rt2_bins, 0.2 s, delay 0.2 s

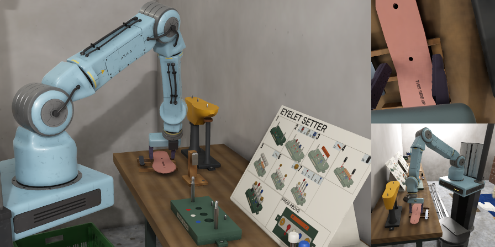R 610 120 831, 26 33 -91, 78 -62 0, 63. Base. Camera -543 -1035 1341, 71 67 -24, 69 -73 1

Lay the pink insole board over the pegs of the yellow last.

0 128 128 128 128 128 128 34 128 128 128
